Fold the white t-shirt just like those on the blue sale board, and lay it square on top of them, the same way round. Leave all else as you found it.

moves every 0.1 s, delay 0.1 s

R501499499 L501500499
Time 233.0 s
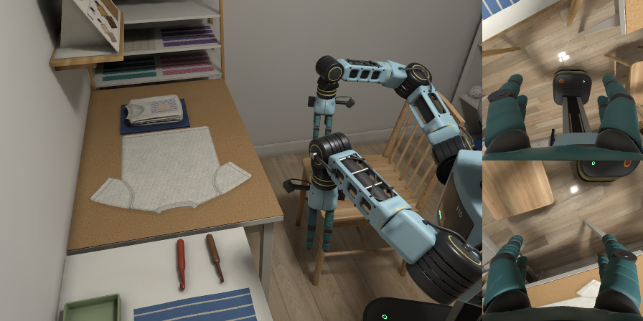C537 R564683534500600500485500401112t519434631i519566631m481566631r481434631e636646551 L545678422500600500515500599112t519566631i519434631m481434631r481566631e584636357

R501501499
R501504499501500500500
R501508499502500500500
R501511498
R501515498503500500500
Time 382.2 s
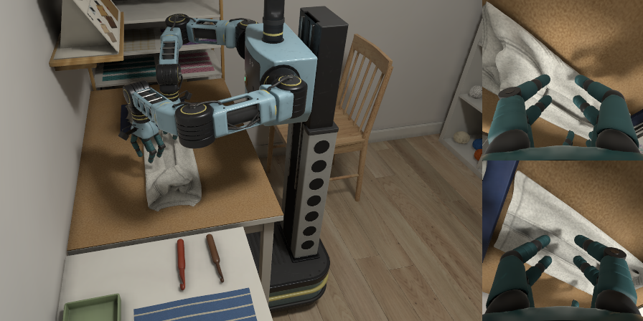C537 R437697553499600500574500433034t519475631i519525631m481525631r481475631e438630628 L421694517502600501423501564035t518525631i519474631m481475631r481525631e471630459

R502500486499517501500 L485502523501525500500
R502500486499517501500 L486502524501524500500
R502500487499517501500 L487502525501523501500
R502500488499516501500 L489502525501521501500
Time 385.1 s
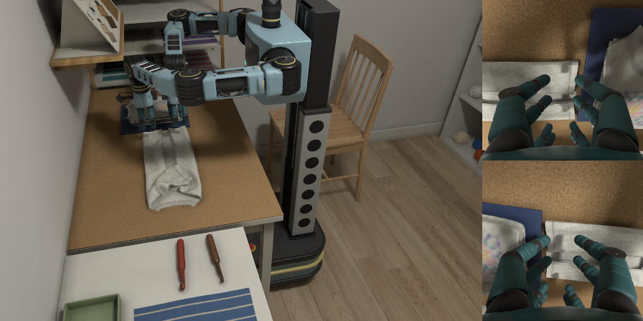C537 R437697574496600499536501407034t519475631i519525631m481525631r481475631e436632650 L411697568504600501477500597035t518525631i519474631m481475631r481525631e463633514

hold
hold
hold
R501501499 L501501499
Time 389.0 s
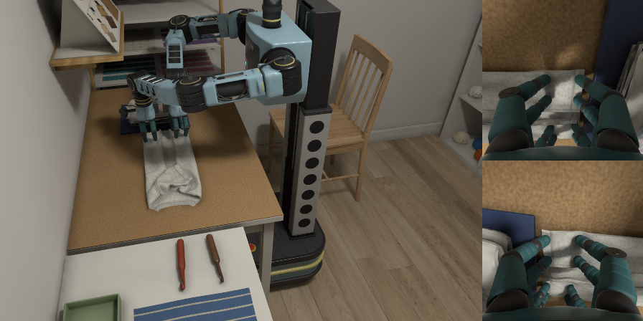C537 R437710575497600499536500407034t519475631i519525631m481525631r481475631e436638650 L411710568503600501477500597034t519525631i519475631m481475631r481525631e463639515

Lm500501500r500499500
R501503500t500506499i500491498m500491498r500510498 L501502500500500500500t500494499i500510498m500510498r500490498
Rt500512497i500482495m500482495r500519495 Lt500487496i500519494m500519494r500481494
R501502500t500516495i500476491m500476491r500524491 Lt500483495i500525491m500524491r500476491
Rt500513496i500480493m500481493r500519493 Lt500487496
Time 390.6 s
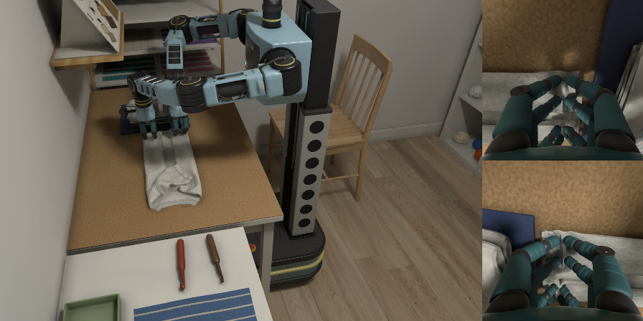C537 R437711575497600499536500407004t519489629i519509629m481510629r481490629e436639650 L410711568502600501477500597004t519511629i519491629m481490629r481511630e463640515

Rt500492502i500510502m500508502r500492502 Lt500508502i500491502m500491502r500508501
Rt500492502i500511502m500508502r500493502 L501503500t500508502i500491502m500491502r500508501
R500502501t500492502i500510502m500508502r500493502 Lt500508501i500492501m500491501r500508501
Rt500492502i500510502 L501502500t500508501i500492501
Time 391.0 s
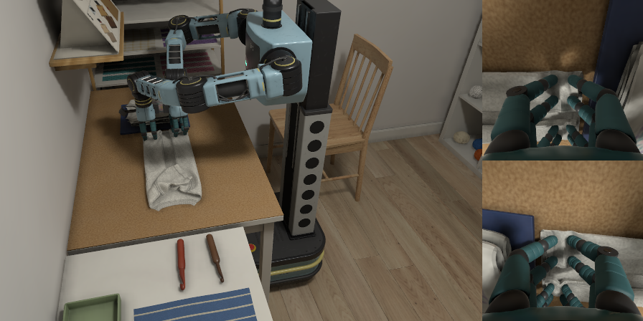C537 R437710575497600499536500407013t519485630i519514630m481516630r481484630e436639650 L411711568502600501477500597014t519515630i519485630m481485630r481516630e463640515

Rt500497501i500504501m500501500r500499500 Lt500503501i500497501m500497501r500502501
R500503500t500503499i500495499m500494498r500506498 Lt500496500i500506499m500507499r500493499
Rt500507498i500488497m500487496r500512496 Lt500489497i500516495m500517494r500483494
Rt500510497i500483495m500483494r500517494 Lt500484493i500524489m500526488r500475488
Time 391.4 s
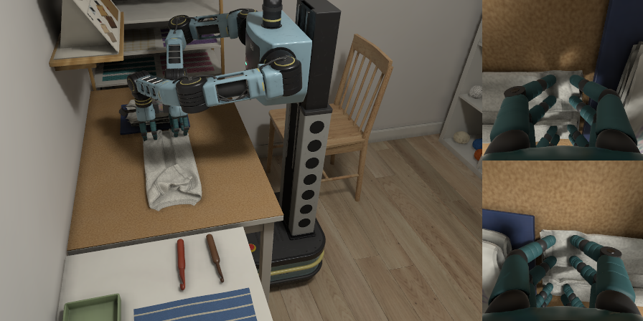C537 R437710575497600499536500407018t519483630i519518630m481518631r481483631e436639650 L411711568502600501477500597017t519517630i519484630m481483630r481517631e463640515

R500502500t500511496i500483493m500484493r500516493 Lt500486494i500520491m500521490r500480490
R501501500t500511496i500484493m500485493r500515493 L501501499t500493498i500511496m500513495r500487495
Rt500506498i500492497m500489496r500511496 L501501499t500495500i500507498m500510497r500491497
R501501500t500503500i500496499m500493498r500507498 L501502499t500497500i500504499m500507498r500494498
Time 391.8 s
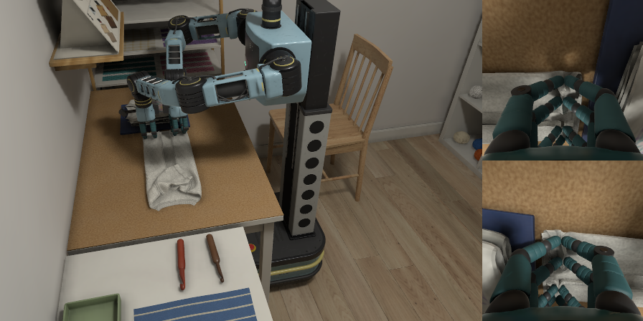C537 R437711575497600499536500407000t519491628i519506627m481508628r481492628e437639650 L410711568503600501477500597000t519509628i519494627m481492628r481508628e463640515

R501502500t500501500i500499500m500496499r500504499 Lt500498500i500502500m500505499r500496499
Rt500500501i500501501m500498500r500502500 Lt500499500i500500501m500503499r500498499
R501503500t500499501i500502501m500499500r500500501 L501502499t500500501i500499501m500501500r500499500
Ri500503502m500501501r500499501 Lt500501501i500497501m500500501r500500501
Li500497501m500499501r500501501
Lt500502501i500497501m500498501
Rt500500501i500500501m500498499r500502499 Lt500503501i500496502m500497501r500503501
R501502500t500505499i500494498m500492497r500508497 Lt500499500i500503500m500503499r500497499
Rt500509496i500487494m500485493r500515493 Lt500495498i500509496m500510496r500490496
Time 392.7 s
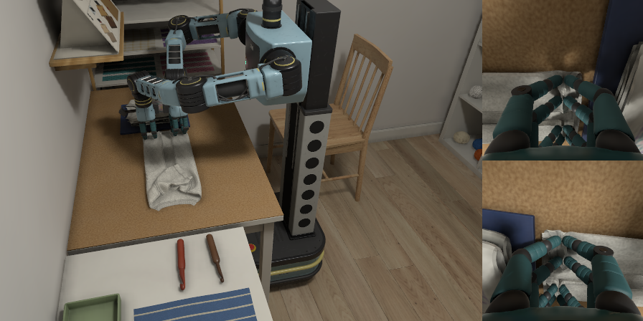C537 R437711575497600499536500407000t519491629i519507629m481509629r481492629e436639650 L410711568502600501477500597002t519510629i519492629m481492629r481510629e463640515

Rt500509496m500485493 Lt500491496i500514493m500514493r500485493
Rt500511495i500485492m500482491r500518491 Lt500489495i500516491m500518491r500482491
Rt500518490i500475483m500472482r500528482 Lt500482490i500526483m500528482r500472482
R501503500t500521488i500472480m500469479r500531479 Lt500480489i500529480m500531479r500469479
Ri500472480m500468478r500531478 Lt500480488i500529479m500531478
Lr500468478
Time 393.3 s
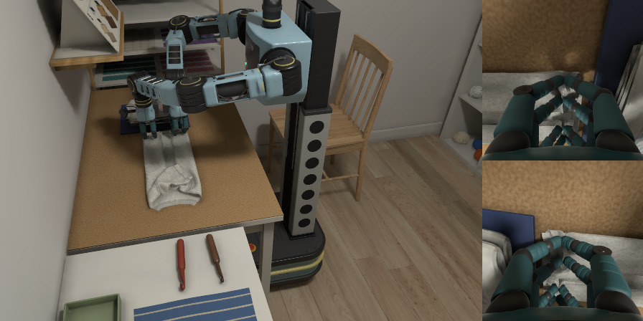C537 R437711575497600499536500407000t519494628i519504627m481508629r481493629e437639650 L411711568503600501477500597000t519507628i519497628m481493629r481508629e463640515

hold
Lt500482490i500526481
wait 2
R501501499 L501501499
R501500499 L501499499
R501497499 L501497499
R501494498 L501494498
R501492498 L502492498
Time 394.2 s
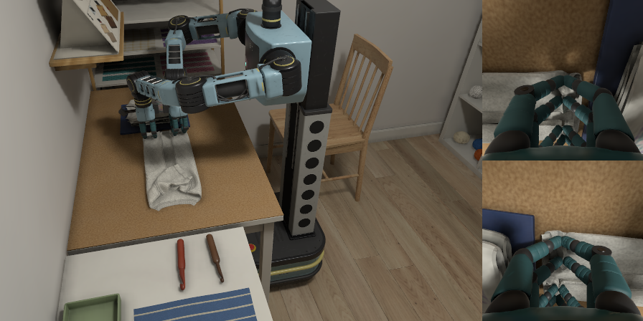C537 R437710575497600499536500407000t519494628i519504627m481508629r481493629e436639650 L410711568503600501477500597000t519506628i519497628m481493629r481508629e463640515

R501491498 L502490498
R502490498501500500500 L502490498
R501490498 L502490498
R501490497 L502490498
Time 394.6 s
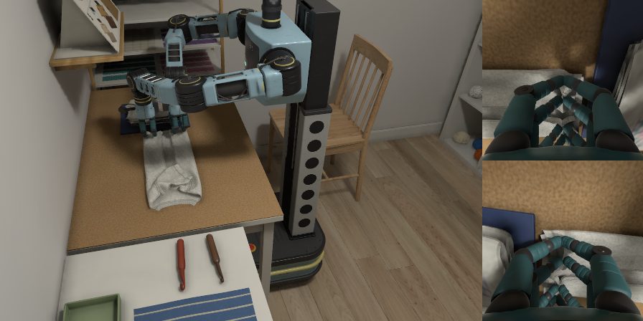C537 R437708574497600500536501407000t519494628i519504627m481508629r481493629e436638650 L411708567503600501477500597000t519506628i519497628m481493629r481508629e463638514

R501490497 L501490497
Rt500499503i500503504m500505502r500496502 L501492498
hold
R501498500t500500502i500502503m500504502
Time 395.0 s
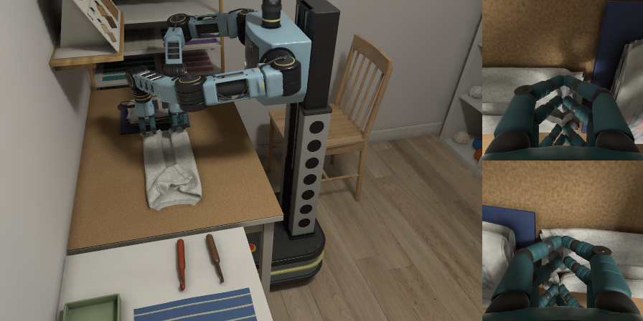C537 R437705574497600500536501407000t519492631i519506630m481510630r481491630e436636649 L411705567503600501477500597000t519506628i519497628m481493629r481508629e463637513

Rt500504500i500497501r500497501 Lt500506503i500494503m500496502r500504502
Rt500505500i500495500 Lt500502503i500498503
R501500500t500505500 Lm500496502r500504502
Rt500506499i500493499 Lt500498501i500501502
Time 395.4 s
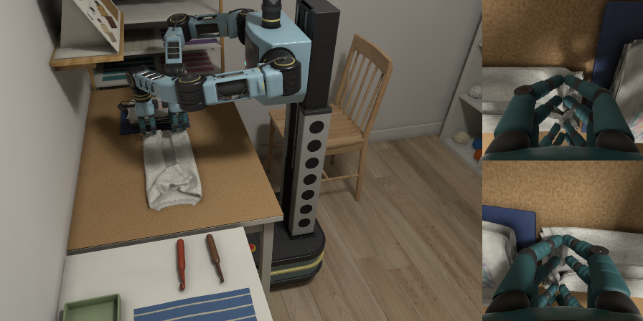C537 R437705574498600500536501407000t519494632i519507632m481512631r481489631e436636649 L411705567503600501477500597000t519509630i519494630m481491630r481510630e463637513

Rt500505497i500492496m500494498r500506498 Lt500496501i500503501
Rt500505497i500492496m500493498r500507498 Lt500496500i500504500
Lt500505500i500493500m500498500r500501500
Rt500502499i500497498m500498500r500502500
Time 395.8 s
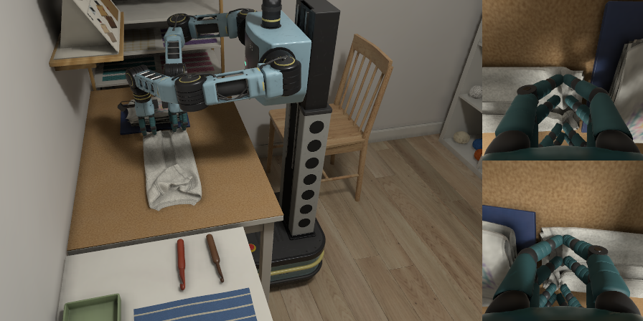C537 R437705574498600500536501407000t519494632i519506632m481508630r481493630e436636649 L411705567503600501477500597000t519508632i519494632m481489631r481512631e463637513

Rt500497499i500502499m500501501r500498501
Rt500495499i500505499m500503501r500497501
hold
Ri500503500
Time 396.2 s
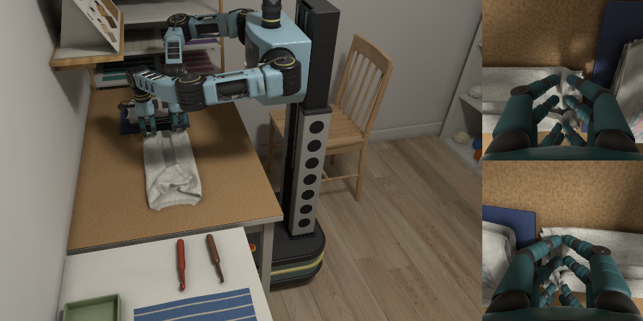C537 R437705574498600500536501407002t519491631i519509631m481509631r481492631e436636649 L411705567503600501477500597009t519513631i519488631m481487631r481513631e463637513

Rt500498500i500502500m500502500r500497500 Lt500502500i500498500m500498500r500502500
hold
R501499500t500497500i500503500m500503500r500496500 Lt500504500i500496500m500496500r500504500
L501498500
R501498500t500496500i500504500m500504500r500496500 Lt500504500i500495500m500495500r500505500
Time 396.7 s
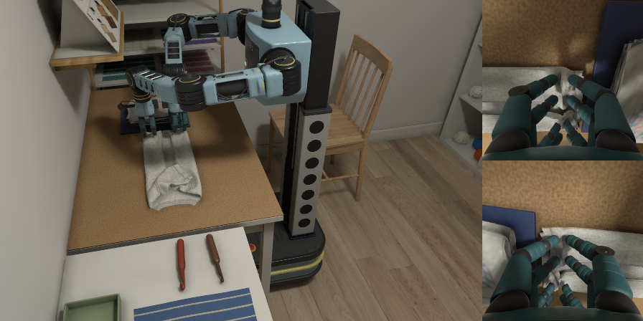C537 R437705574498600500536501407009t519487631i519512631m481512631r481488631e436636649 L411705567503600501477500597015t519516631i519485631m481485631r481515631e463637513

R501497500 L501497500
R501497500t500496500i500504500m500505500r500496500 L501496499t500502500m500497500r500503500
R501496499 L502494498
R501495499t500497500i500504500m500504500r500496500 L503492497t500501500
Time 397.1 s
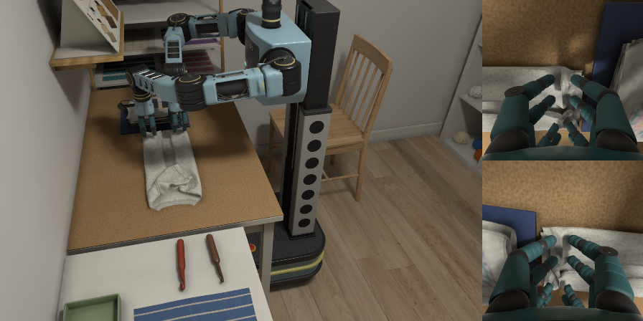C537 R437704574497600500536501407017t519483631i519516631m481516631r481484631e436636649 L411704566503600501477500597022t519519631i519481631m481481631r481519631e463636513

R501494498t500498500m500503500 L505489495
R501492498t500496500i500504500m500504500r500496500 L507486492500500501500
R501492497t500497500 L509483488
R501492497t500496500i500504500m500504500r500496500 L510483486
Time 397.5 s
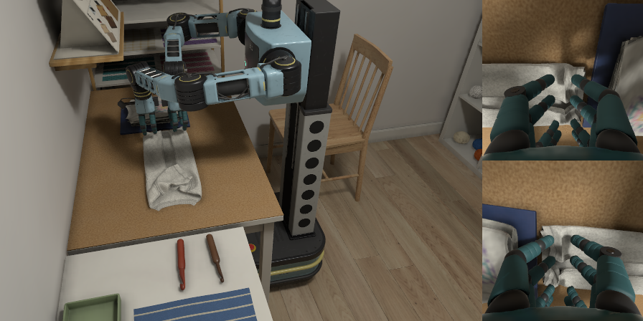C537 R437702573498600500536501407024t519479631i519520631m481520631r481480631e436635649 L412701565502600501477500597023t519520631i519481631m481480631r481520631e463635510

R501494497t500498500 L511486484
R501496498t500498500i500503500r500497500 L511490482
R501497499 L513494479
R501498499t500498500m500502500r500498500 L514497475t500499500m500501500r500499500
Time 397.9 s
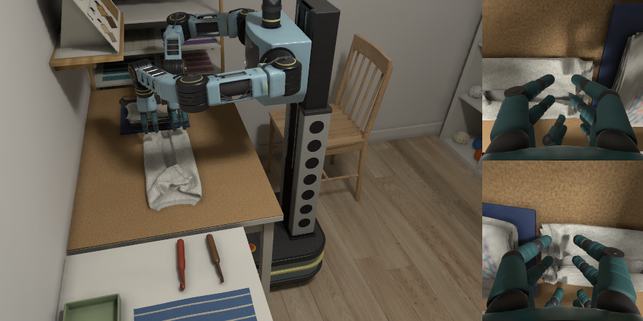C537 R437701572497600500536501407031t519476631i519524631m481523631r481477631e436635648 L415697560501600501477500597023t519520631i519481631m481480631r481520631e465632504

Rt500499500i500501500 L515498469
R501499499t500498500i500501500m500502500 L516498464500500500500
Rt500499500i500501500r500499500 L518498459
R501499499t500499500i500502500m500502500r500498500 L519498456i500501500
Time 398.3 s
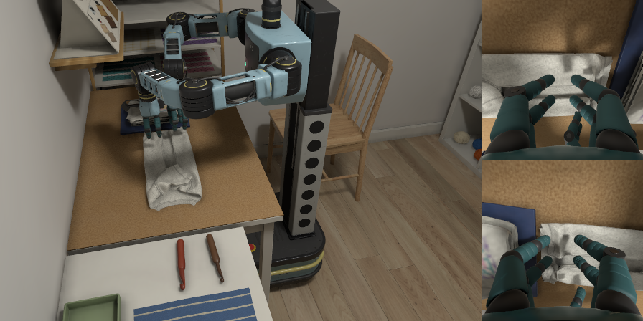C537 R437700572498600500536501407034t519475631i519525631m481525631r481475631e436634648 L420696550501600501477499597023t519519631i519481631m481481631r481519631e469632495

Rt500499500m500501500 L520499452499500500500
Ri500502500m500502500 L520499449t500499500m500501500r500499500
R500499500t500499500m500501500 L521499447
Rt500498500i500502500m500502500r500499500 L521499446
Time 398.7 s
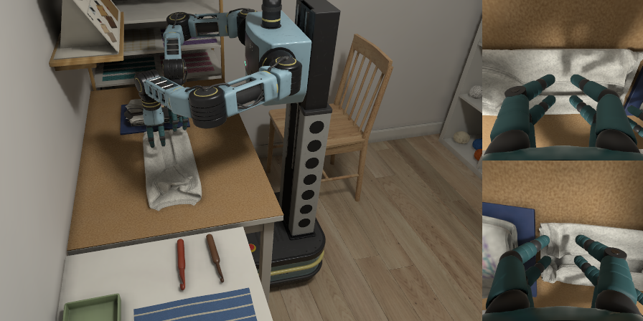C537 R437700572498600500536501407037t519474631i519527631m481527631r481473631e436634648 L426696536500600501477499597021t519519631i519481631m481481631r481519631e477631482

Rm500501500 L522499446
Rt500498500m500502500r500498500 L522499446t500499500i500501500
Rm500501500 L521499447
Rt500499500i500502500m500502500r500498500 L520499448499500500500m500501500r500499500
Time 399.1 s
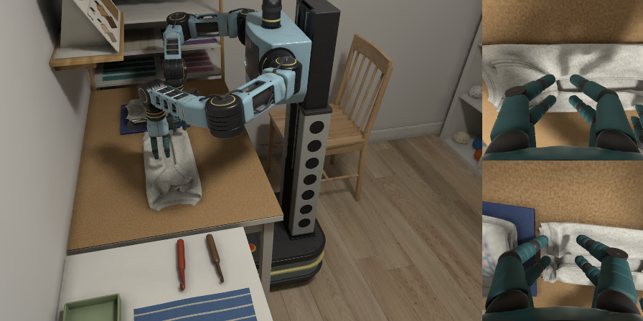C537 R437700572498600500536501407040t519472631i519528631m481528631r481472631e436634648 L432696519500600501477499597020t519518631i519482631m481482631r481518631e489631471

Rt500499500 L519500451
Rt500499500r500498500 L518500454i500501500e535497481
Rt500499500 L517500459
R500499500499500500500r500499500 L516500462t500498499i500503499m500502499r500498499
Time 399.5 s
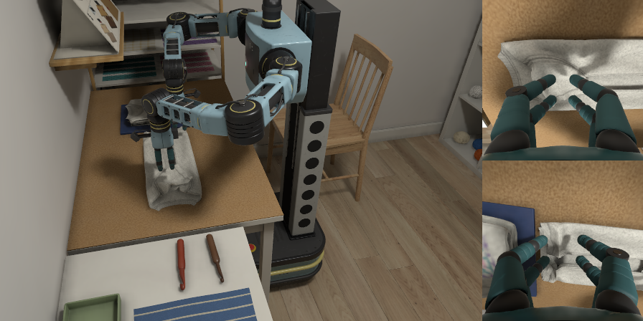C537 R437700572498600500536501407043t519471631i519529631m481529631r481471631e436634648 L438696503500600500477500597019t519517631i519483631m481483631r481517631e501631463

L516502465t500499500i500501500m500501500r500499500
L516505466t500499500i500502500m500501500r500499500
R501500501 L515509468t500496499i500506498m500506498r500494498
L514512470t500499500i500501500m500501500r500499500
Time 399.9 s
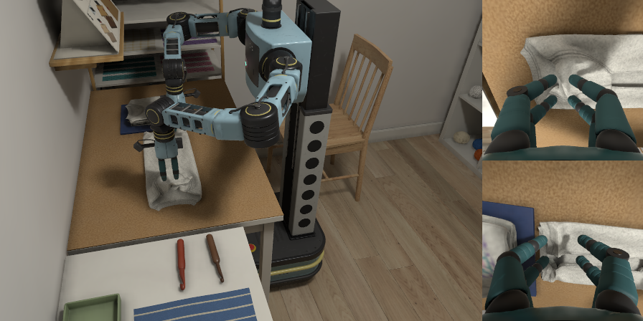C537 R437700571498600499536500407043t519470631i519530631m481529631r481470631e436634648 L443697492500600500477500597016t519516631i519484631m481484631r481516631e510630460

L512514475
L510515480
L507515487
L504515493
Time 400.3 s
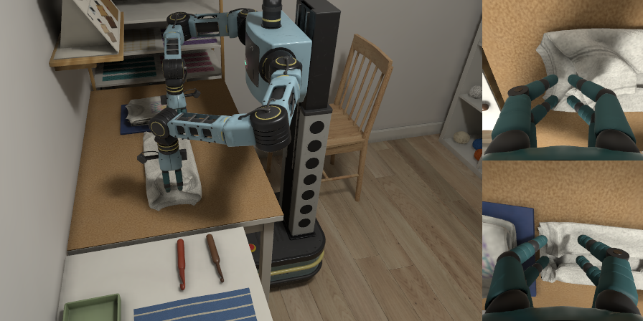C537 R437700571498600499536500407043t519470631i519530631m481529631r481470631e436634648 L446701484500600500477500597013t519515631i519486631m481485631r481515631e516631458

L502515497
L501514500
L501513501
L501511501
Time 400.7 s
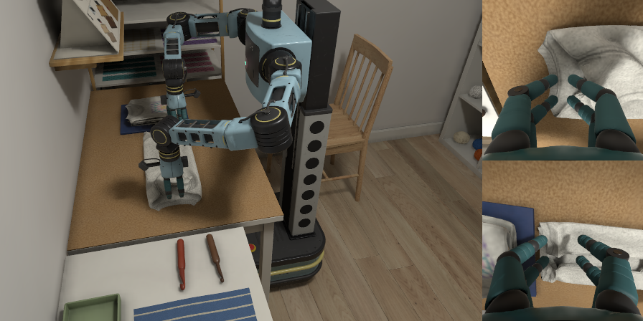C537 R437700572498600499536500407043t519470631i519530631m481529631r481470631e436634648 L447706482501600500477500597014t519515631i519485631m481485631r481515631e517633458

L501508501500500501500
L500505501
hold
hold
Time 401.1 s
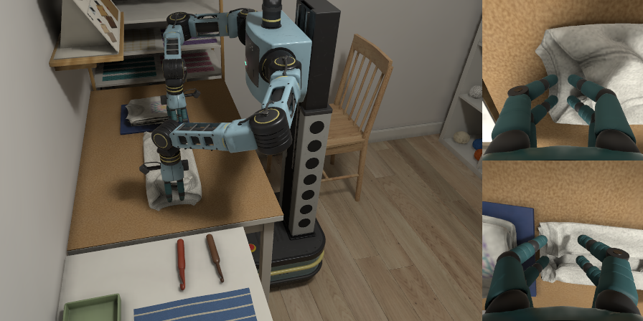C537 R437700571498600499536500407043t519470631i519530631m481529631r481470631e436634648 L447709482500600500477500597014t519515631i519485631m481485631r481515631e517633458

L501500501
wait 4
R501499502
hold
hold
R501500502 L501499502
hold
hold
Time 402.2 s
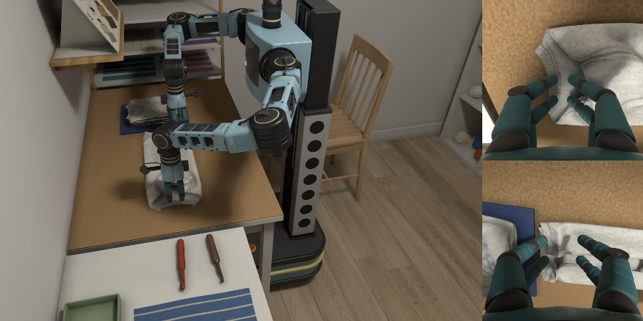C537 R437700572498600499536500407043t519470631i519530631m481529631r481470631e436634648 L447709482500600500477500597014t519515631i519485631m481485631r481515631e517634458

hold
L500499501
hold
L500500501
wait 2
L501500501
L501500501
L501501501
L501500501
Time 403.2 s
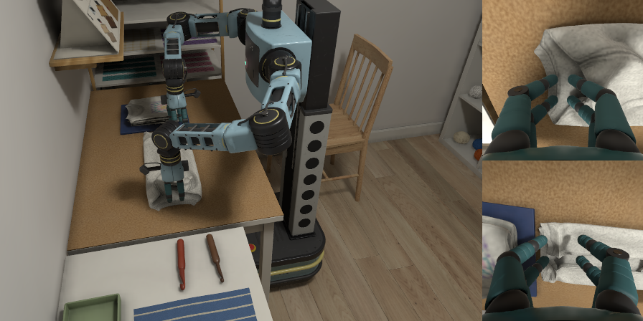C537 R437700572498600499536500407043t519470631i519530631m481529631r481470631e436634648 L447709483500600500477500597014t519515631i519485631m481485631r481515631e517634458

hold
L501500501
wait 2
L501500500
L501500499
L501500498
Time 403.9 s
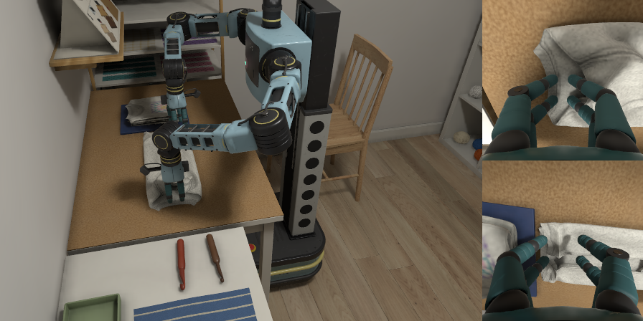C537 R437700572498600499536500407043t519470631i519530631m481529631r481470631e436634648 L447710483500600500477500597014t519515631i519485631m481485631r481515631e517634458

L501499498
L501499497
L502500497
L502500496
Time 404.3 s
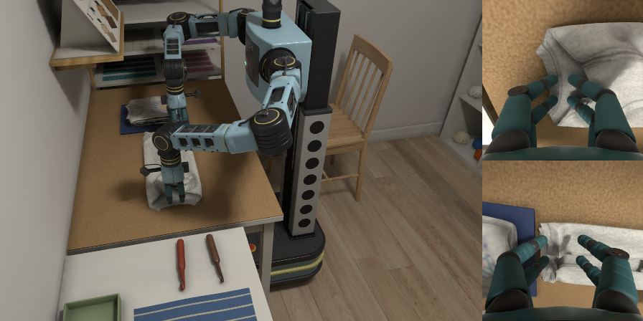C537 R437700572498600499536500407043t519470631i519530631m481529631r481470631e436634648 L447710482500600500477500597014t519515631i519485631m481485631r481515631e517634458

L502501496
L502501495
L502501495
L502501495
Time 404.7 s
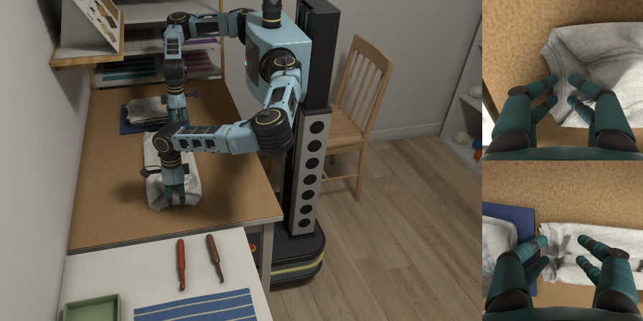C537 R437700572498600499536500407043t519470631i519530631m481529631r481470631e436634648 L447711480500600500477500597014t519515631i519485631m481485631r481515631e518634458

L502501496
L502501496
L502501496
L502501496
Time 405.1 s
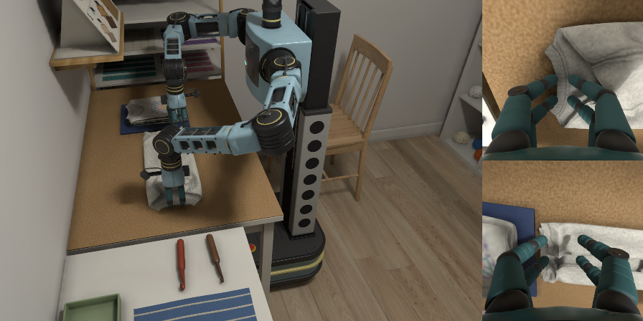C537 R437700572498600499536500407043t519470631i519530631m481529631r481470631e436634648 L448711479500600500477500597014t519515631i519485631m481485631r481515631e519634458

L502501496
hold
L501501497r500499500
hold
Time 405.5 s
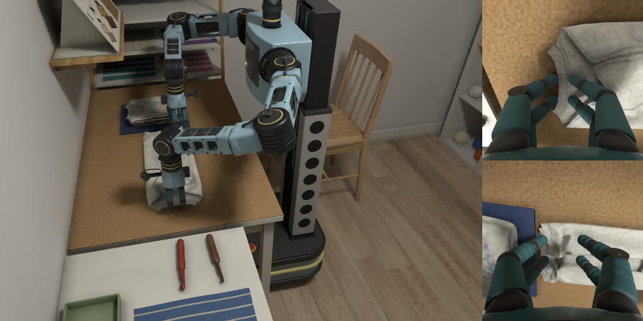C537 R437700572498600499536500407043t519470631i519530631m481529631r481470631e436634648 L448711477500600500477499597014t519516631i519485631m481485631r481516631e519634458

Lt499498500r500498500
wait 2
Lr500497500
hold
Lt501499499
L501499500500500500500t501501499i500498500m500499500r500498500
L501498500
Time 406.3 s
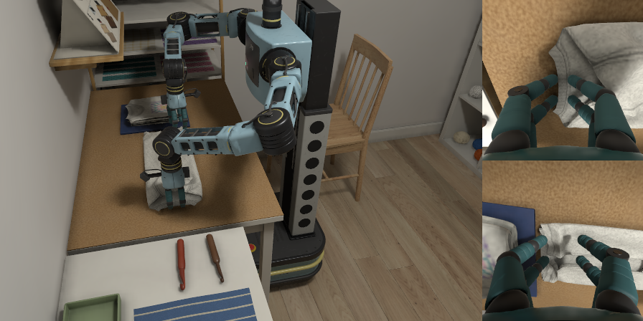C537 R437700572498600499536500407043t519470631i519530631m481529631r481470631e436635648 L448711477500600501477499597013t518514631i519485631m481485631r481516631e519634458

L501497500499500500500t500503500i500497500m500498500r500500499
L501496502
L501495503t500504500i500497500m500496500r500503499
L501496504499501500500r500504500
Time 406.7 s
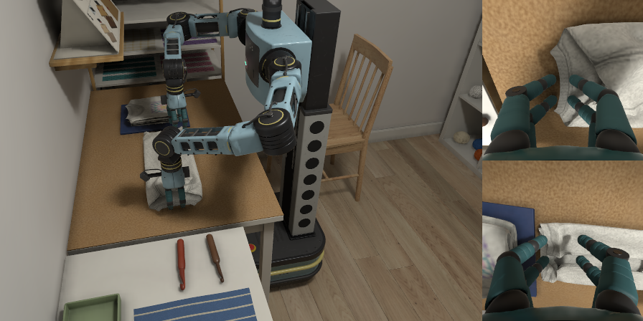C537 R437700572498600499536500407043t519470631i519530631m481529631r481470631e436635648 L448710477500600500477500597019t519517631i519483631m481483631r481516631e519634458

L501497504t500504500i500496500m500495500r500506500
L500499505
L500500505
hold
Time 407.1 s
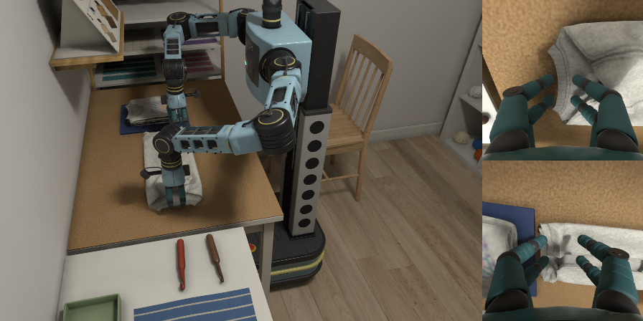C537 R437700572498600499536500407043t519470631i519530631m481529631r481470631e436634648 L448710478500600500478500598026t519521631i519479631m481478631r481521631e519634458

L500500503
hold
hold
hold
hold
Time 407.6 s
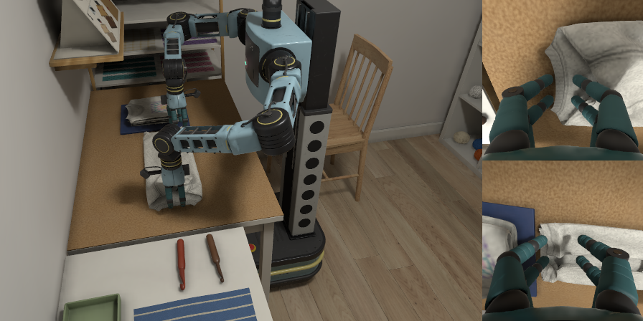C537 R437700572498600499536500407043t519470631i519530631m481529631r481470631e436634648 L448710478500600500478500598027t519522631i519478631m481478631r481522631e519634458

L501500501
L501501501
L501502501
L501502501
L501502501
L501502501
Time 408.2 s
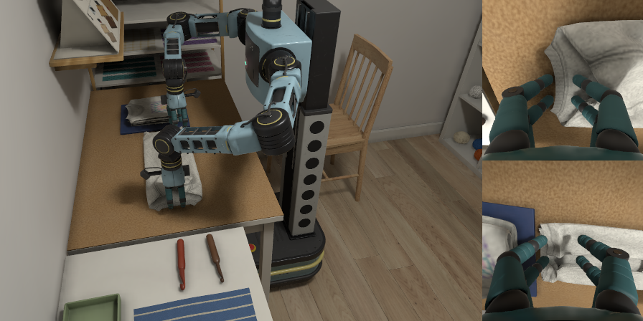C537 R437700572498600499536500407043t519470631i519530631m481529631r481470631e436634648 L448711478500600500478500598027t519522631i519478631m481478631r481522631e519634458

L501502501
L501502501
Lr500500501
hold
Lt500501501
hold
Lr500501501
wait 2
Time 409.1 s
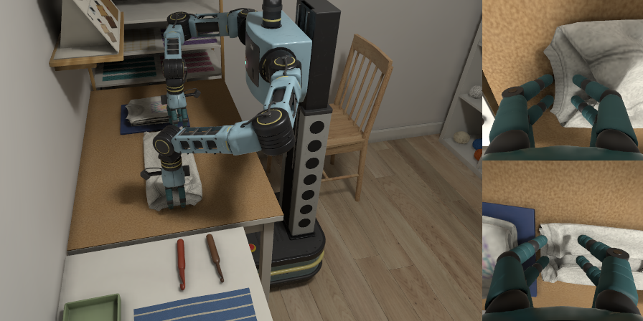C537 R437700572498600499536500407043t519470631i519530631m481529631r481470631e436635648 L448711479500600500478500597027t519522631i519478631m481478631r481522631e518634458

Lt500499500i500501500r500500501
L500502501t500495498i500508498m500507498r500493498
L500501502t500489496i500516494m500515495r500485495
L500501503t500483493i500525489m500525490r500475489
L501501504t500479490i500530483m500530484r500469483
L501500504t500484493i500523487m500523487r500476487
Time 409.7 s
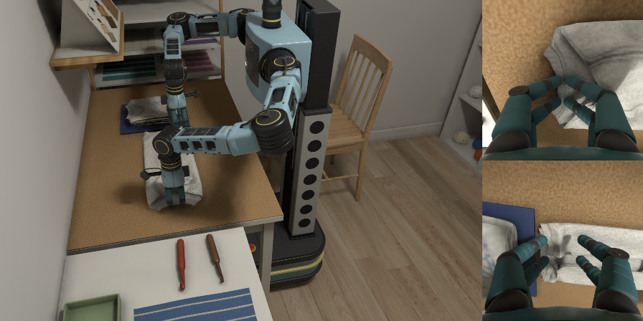C537 R437700572498600499536500407043t519470631i519530631m481529631r481470631e436635648 L448712479500600500478500597000t519509626i519496625m481494626r481506625e518634458

L500500505t500488496i500516492m500518491r500482491
L500500504t500489496i500514492m500517491r500483491
L500501504t500486494i500519489m500521488r500480488
L500501504t500486493r500479487
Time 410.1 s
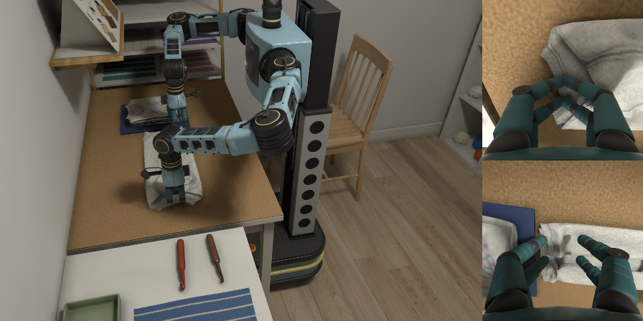C537 R437700572498600499536500407043t519470631i519530631m481529631r481470631e436634648 L448712480500600500478500597000t519507627i519497625m481494626r481505626e518634458

L500501504t500485492i500521487m500523486r500477486
L500501504t500484491i500524484m500525484r500476484
L500501504t500483491m500526483r500475483
L500501505
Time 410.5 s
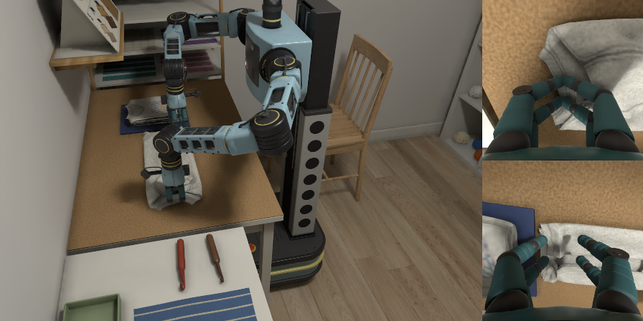C537 R437700572498600499536500407043t519470631i519530631m481529631r481470631e436634648 L447712481500600499478501598000t519506627i519497626m481494627r481504626e517634458

hold
L500502504i500525483
hold
hold
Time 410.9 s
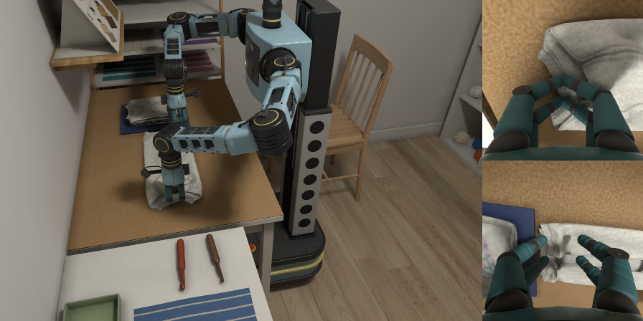C537 R437700572498600499536500407043t519470631i519530631m481529631r481470631e436635648 L447712482500600499478501597000t519506627i519496626m481494627r481504626e517635458

Lr500475483
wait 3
L501501501
L501501500
L501502499
L501502498
L502502496
L502502495
L502502494
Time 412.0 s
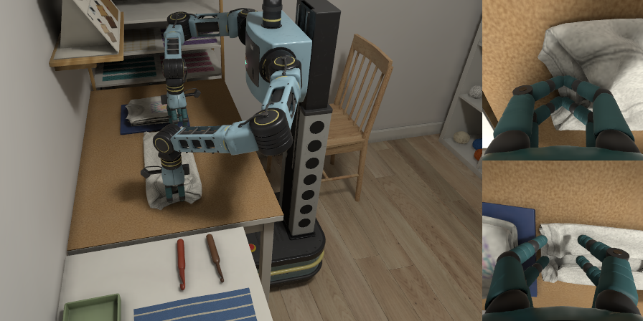C537 R437700572498600499536500407043t519470631i519530631m481529631r481470631e436635648 L447712481500600500478500598000t519506627i519497626m481495627r481504627e517635458

L502502494
L502502494m500526482
L502502494
L502502494
